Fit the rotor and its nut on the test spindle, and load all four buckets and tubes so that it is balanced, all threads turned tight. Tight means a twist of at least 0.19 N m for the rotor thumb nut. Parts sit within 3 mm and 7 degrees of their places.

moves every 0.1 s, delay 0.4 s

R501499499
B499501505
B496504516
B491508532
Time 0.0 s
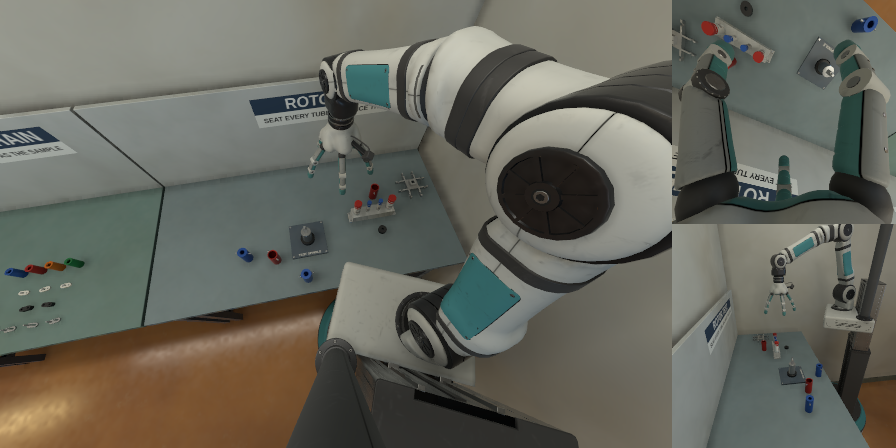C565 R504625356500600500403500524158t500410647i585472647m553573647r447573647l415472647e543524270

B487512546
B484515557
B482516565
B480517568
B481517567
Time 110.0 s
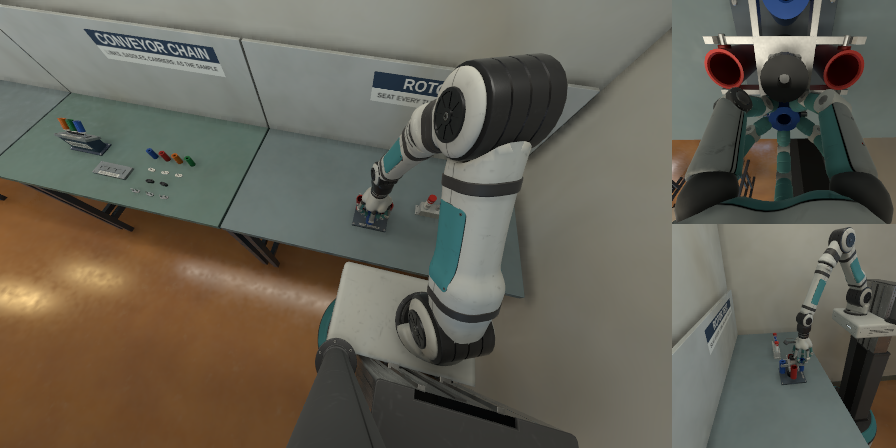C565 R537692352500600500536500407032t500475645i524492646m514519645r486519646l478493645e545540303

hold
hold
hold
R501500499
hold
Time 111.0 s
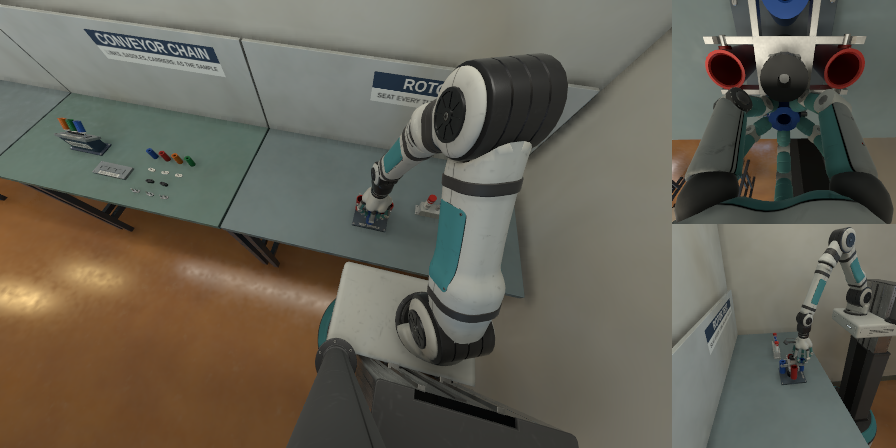C565 R537692352500600500536500407032t500475645i524492646m514519645r486519646l478493645e545540303

hold
hold
hold
hold
hold
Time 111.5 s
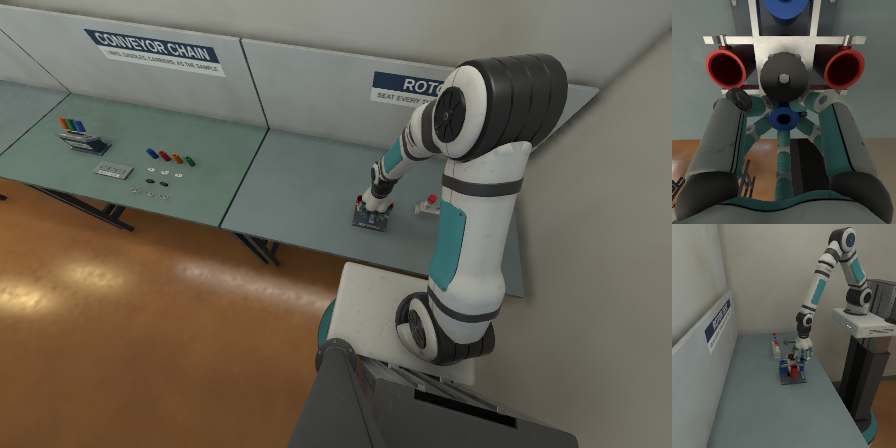C565 R537692352500600500536500407032t500475645i524492646m514519645r486519646l478493645e545540303

hold
hold
hold
hold
hold
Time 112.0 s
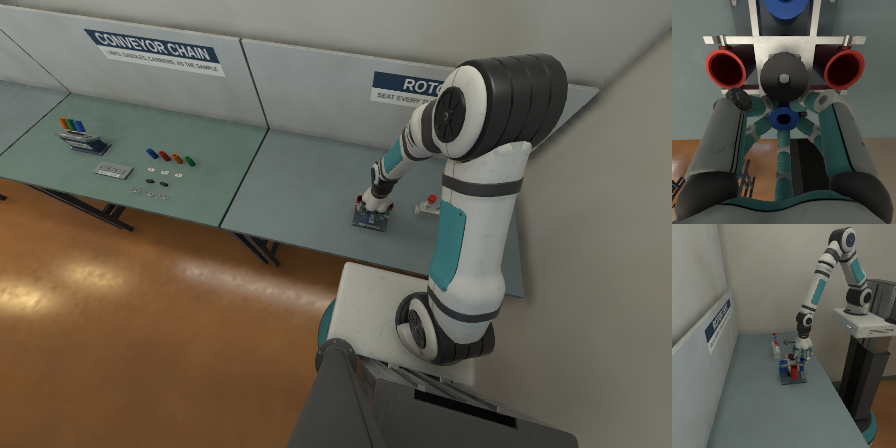C565 R537692352500600500536500407032t500475645i524492646m514519645r486519646l478493645e545540303

hold
Rt500509496i486502494m495491496r506493496l511501496
Rt500504498i493501497m498496498r503497498l505501498
Rt500499500i500500501m500500501r499500500l500500501
Ri501500500m500501500l499500500
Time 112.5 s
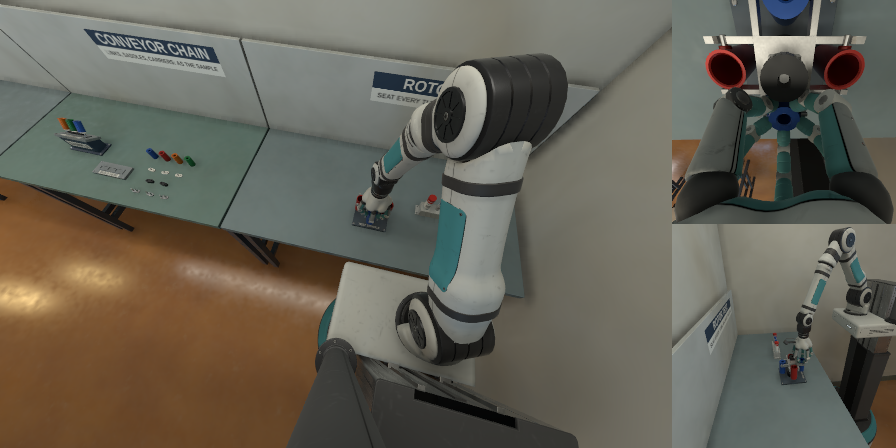C565 R537692352500600500536500407032t500475645i524492646m514519645r486519646l478493645e545540303

Rm501501500r499501500
Rt500499500i500500499m501501500l499499500
Rt500498500i501499499m502502500r499502500l498499500
Rt500494500i505498500m505506501r497505500l492497501
Rt500494500i507497500m506508501r496506500l490496501
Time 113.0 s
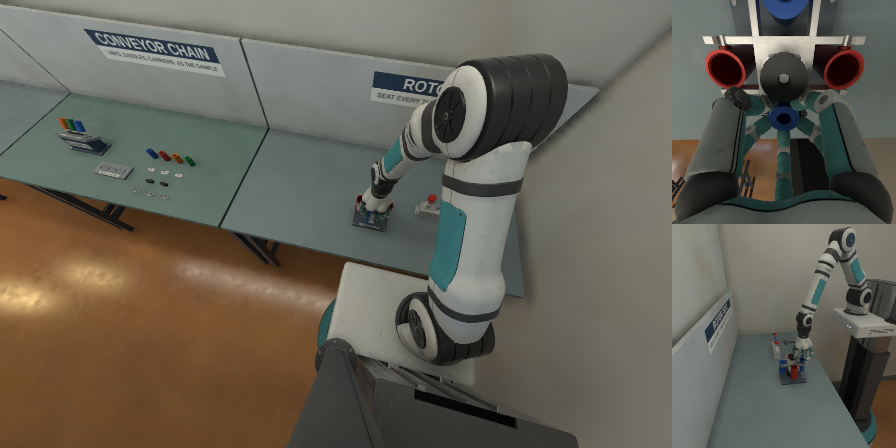C565 R537692352500600500536500407035t500474646i525492646m514520645r485520646l477493646e545540303

Rt500495501i505498501m506509502l489496502
Rt500495502i504499501m505507502l491497502
Rt500495501i504500501r499502500l493498501
R500500499t500494501m500500501l494499501
Rt500494502i505500502m499498500l499500501
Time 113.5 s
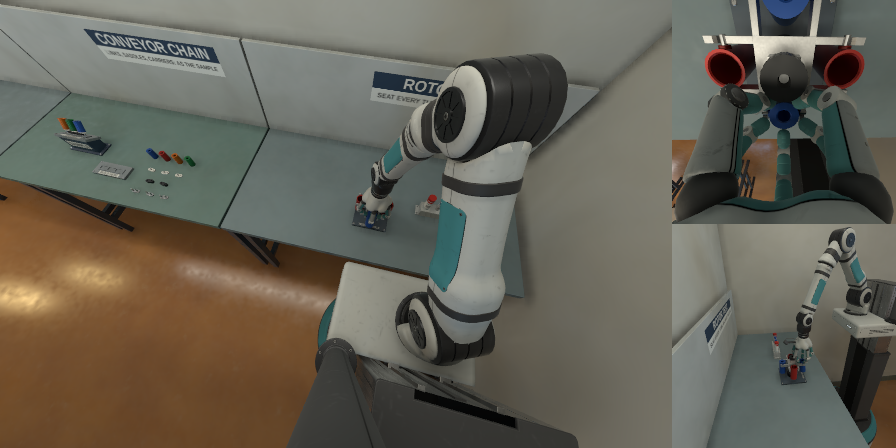C565 R537692352500600500536500407045t500470645i529490646m518525645r481525646l471490645e545540303

Rt500494502i506500502l503501500
Rt500499501i500502500m498496498r502498499l504501499
Rt500504499i495503498m495493497r505493498l508503497
Ri494504498m494493497r506492497l508503497
Ri495502499m497496499r503496499l505502499
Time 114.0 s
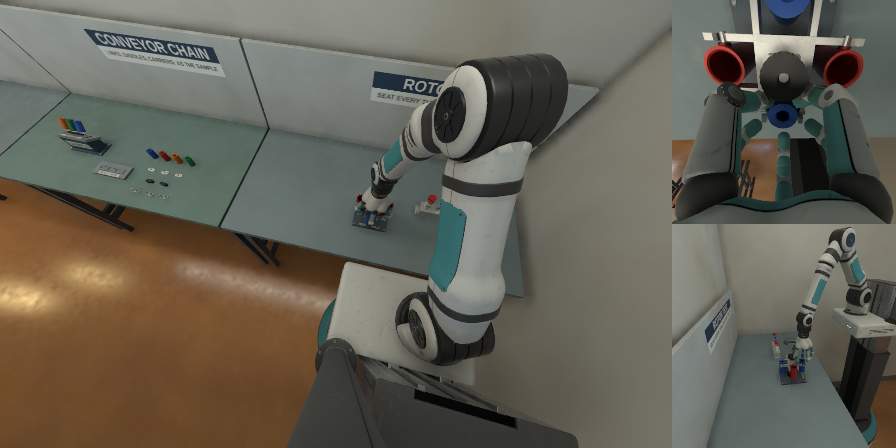C565 R537692352500600500536500407051t500468645i529489646m521529647r480527646l464488647e545540303

Rt500495502i506498502m502503502r496505502l500500501
Rm502504502
hold
Rt500495501i504499501m501502500
Rt500495501i504500501m500500499
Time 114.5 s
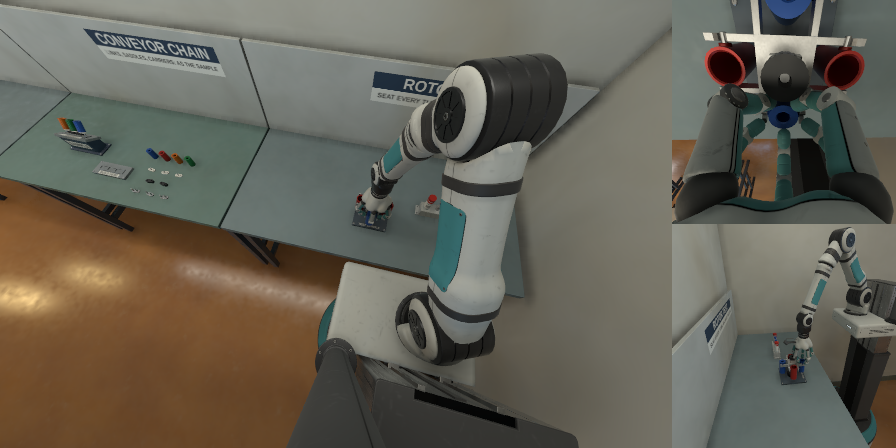C565 R537692352500600500536500407040t500472645i524492644m519525645r485521644l468490646e545540303

Rt500494501i505500501
Rt500494502i506500502
Rt500494502
Rt500493502i507500502
Rt500493502
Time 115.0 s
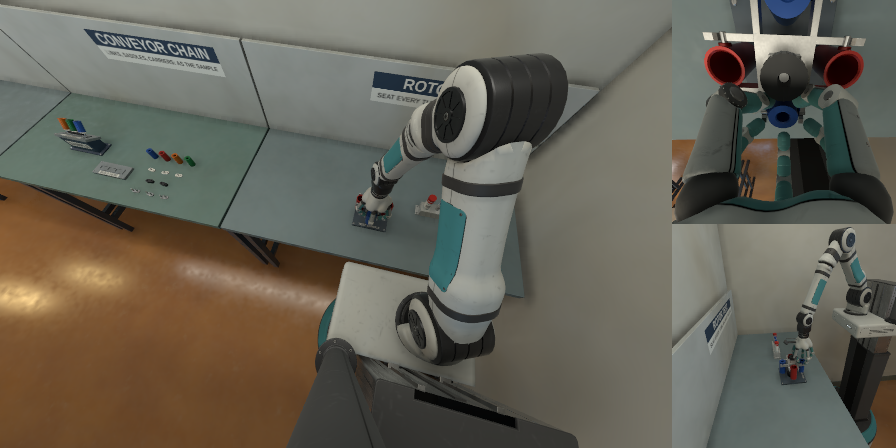C565 R537692352500600500536500407050t500469645i529490645m520528646r480527646l468489647e545540303

Rt500495502
Rt500496502i506500502
Ri506500502
Ri506500502
Ri506500502
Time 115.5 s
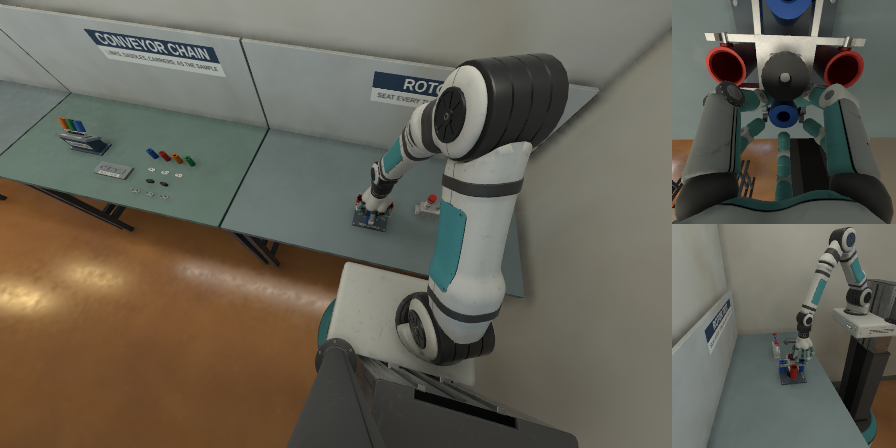C565 R537692352500600501536501407052t500465646i531489646m520528646r480527646l468490647e545540303

Rt500498501
hold
hold
R502489498t500499501
R503475499t500502500i500500501r501499500l502501500
